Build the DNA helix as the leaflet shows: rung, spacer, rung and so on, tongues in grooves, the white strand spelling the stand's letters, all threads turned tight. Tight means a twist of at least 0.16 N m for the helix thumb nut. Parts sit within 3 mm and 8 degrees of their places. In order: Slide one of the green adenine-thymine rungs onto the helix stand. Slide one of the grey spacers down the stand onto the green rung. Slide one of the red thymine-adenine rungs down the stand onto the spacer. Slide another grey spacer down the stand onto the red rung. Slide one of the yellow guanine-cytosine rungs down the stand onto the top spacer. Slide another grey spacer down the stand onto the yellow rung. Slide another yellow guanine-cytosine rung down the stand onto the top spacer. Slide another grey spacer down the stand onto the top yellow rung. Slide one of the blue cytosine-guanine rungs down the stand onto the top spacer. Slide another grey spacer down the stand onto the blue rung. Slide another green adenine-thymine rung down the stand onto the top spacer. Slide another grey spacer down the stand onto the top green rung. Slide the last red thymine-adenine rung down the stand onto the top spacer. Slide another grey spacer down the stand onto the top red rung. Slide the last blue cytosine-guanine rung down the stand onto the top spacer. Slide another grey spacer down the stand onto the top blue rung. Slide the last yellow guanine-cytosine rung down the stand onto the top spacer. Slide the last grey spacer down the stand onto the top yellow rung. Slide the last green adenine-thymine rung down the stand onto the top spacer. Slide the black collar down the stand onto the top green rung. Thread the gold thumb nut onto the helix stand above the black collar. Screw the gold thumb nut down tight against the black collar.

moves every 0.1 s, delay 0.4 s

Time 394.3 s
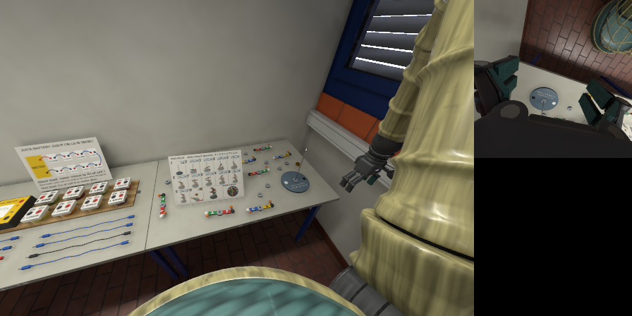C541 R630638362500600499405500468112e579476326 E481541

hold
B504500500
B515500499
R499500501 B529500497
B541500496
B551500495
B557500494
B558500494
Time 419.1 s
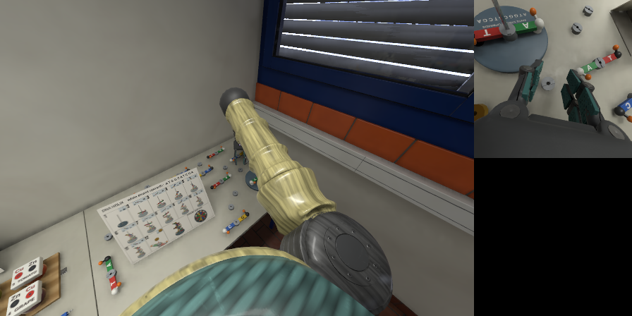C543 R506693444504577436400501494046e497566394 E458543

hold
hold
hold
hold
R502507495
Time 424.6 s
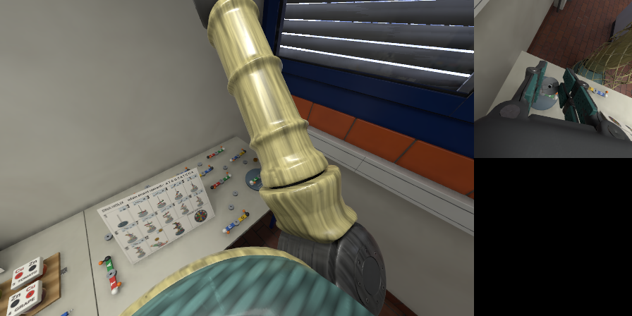C543 R539627421547576456432500426033e491498362 E458543

R500500498
R499501498
R499503499
R499505499
R500505499
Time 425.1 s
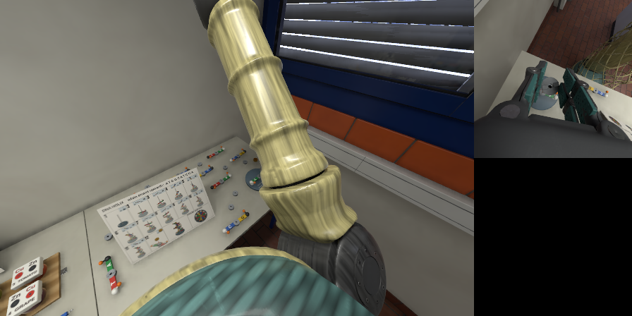C543 R538627421547577456432500427033e492498362 E458543

R500505500
R500505500
R500505499
hold
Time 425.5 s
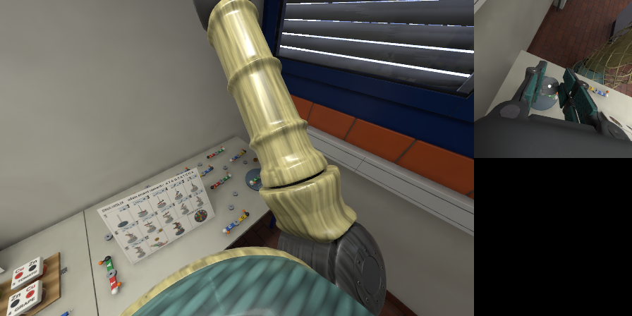C543 R538629420547576456432500427033e491499363 E458543

hold
hold
R499503499
R499506499
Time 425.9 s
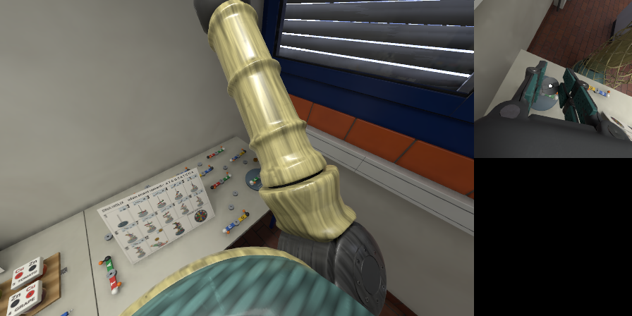C543 R538631420547576456432500427033e491500364 E458543

R500509500
R500510500
R500512500
R499516499
R499524499
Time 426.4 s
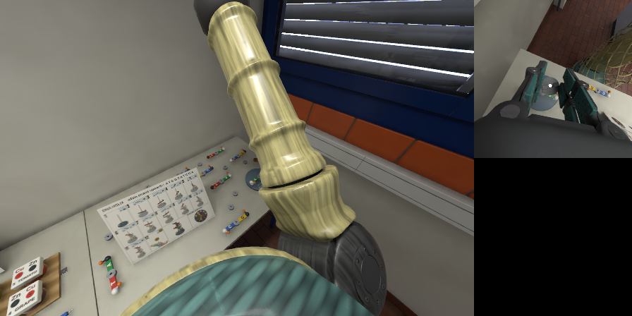C543 R538633420547576456432500427033e491501365 E458543

R499529500
R500533500
R500535500
R499536499
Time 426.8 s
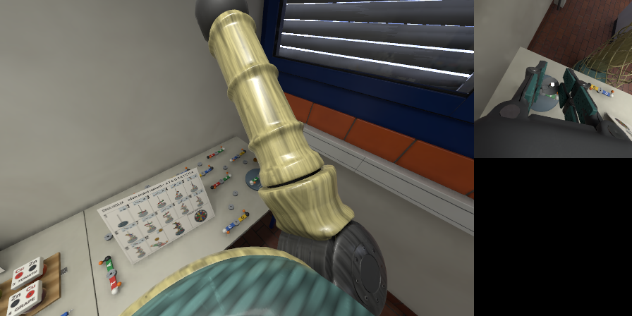C543 R538640420547576456432500426033e490506369 E458543

R499536499
R500536499
R500536499
R500535500
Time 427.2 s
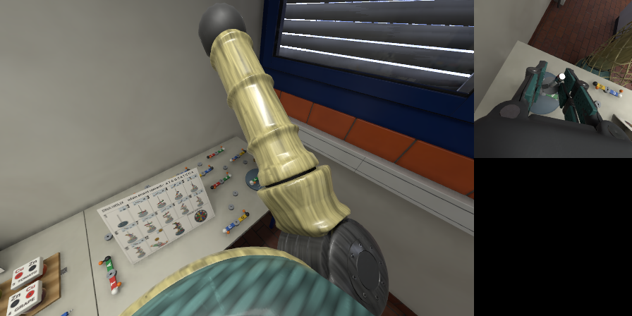C543 R538655420547576456432500427033e489517375 E458543

R499535499e497528511
R499536499e497529511
R499535500e499528510
R500530499e500524508
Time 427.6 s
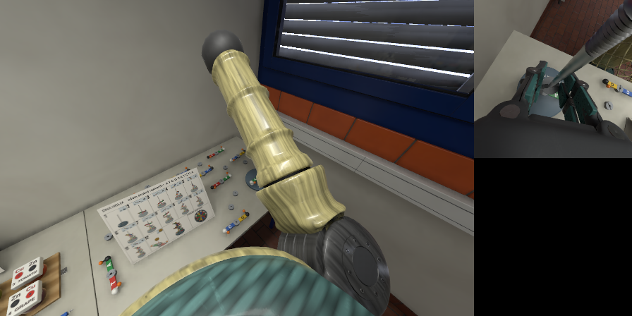C543 R538671420548576456432500426032e489529381 E458543

R500524499501500501500e500519506
R499517499
R499512499
R500507499
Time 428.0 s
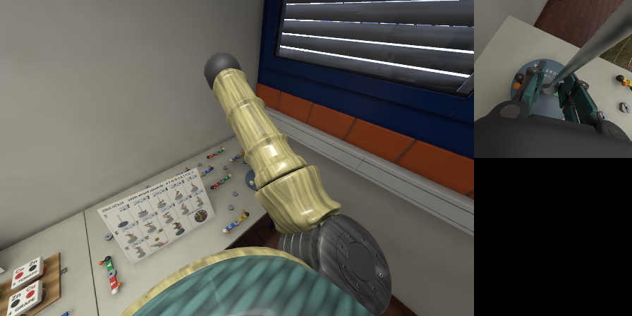C543 R538686420548576456432500427032e488541385 E458543

R500505500
R500503500
R500502499
hold
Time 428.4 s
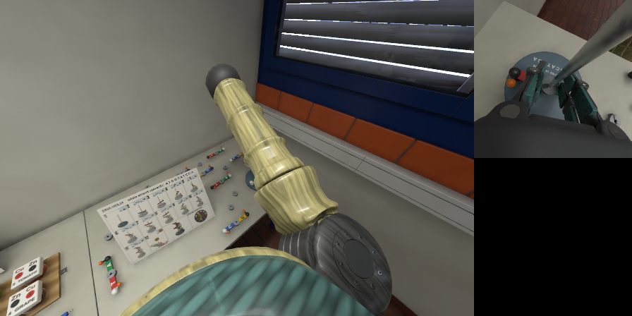C543 R538693420547577457432500427032e488546387 E458543

hold
R500500499
hold
R500499499500497500500
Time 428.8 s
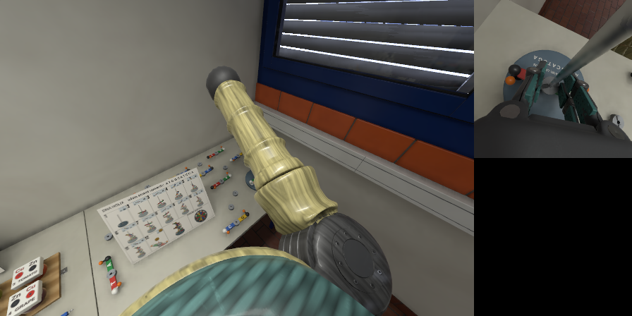C543 R538694420547577457432500426032e488547387 E458543

R500499499500494500500
R499499500500492500500
R499499500500492500500
hold
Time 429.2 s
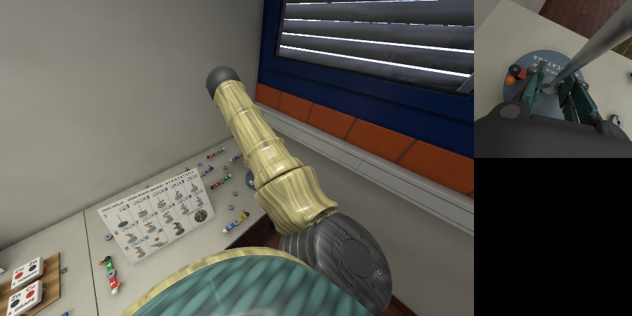C543 R538694420548577458434500425032e487546386 E458543

R500500499
hold
R500501499
hold
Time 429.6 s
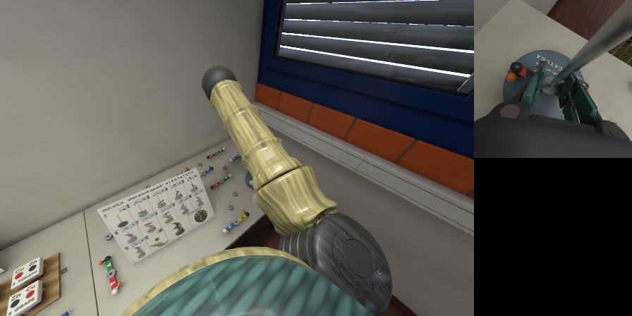C543 R538694420552577462441500419032e485546385 E458543

hold
R500499500
hold
hold
hold
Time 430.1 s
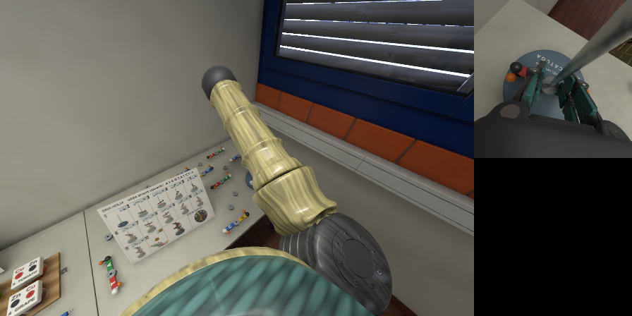C543 R539694420552577462441500419032e485546385 E458543

R500500499500500500514
hold
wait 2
R499499499
R495496502
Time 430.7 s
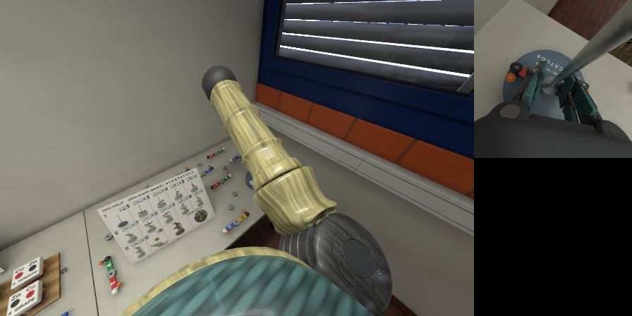C543 R539695420552577462441500419039e485546385 E458543

R489492507
R481486513
R474480518
R464479516500504500500
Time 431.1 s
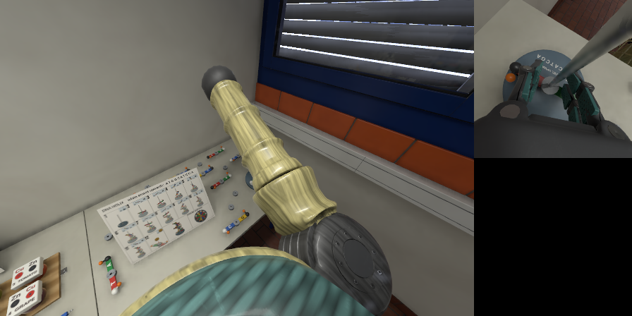C543 R538694421552577462441500419047e484546385 E458543

R455482510500511500500
R450488503500515500500
R449492497500517500500
R447496492499517500500
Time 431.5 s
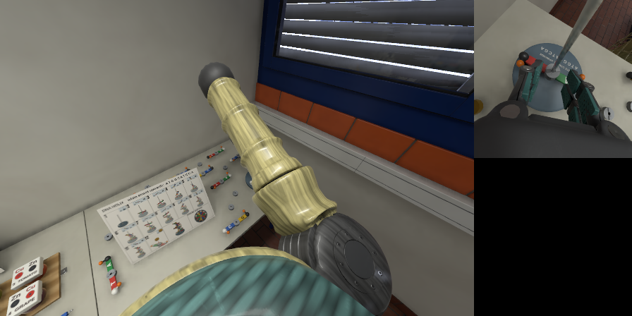C543 R527687427551577461439500420046e482543383 E458543

R446497489499517500500
R446498488500518500500
R447499487500518500500e488505495
R447500487500518501500e488505495
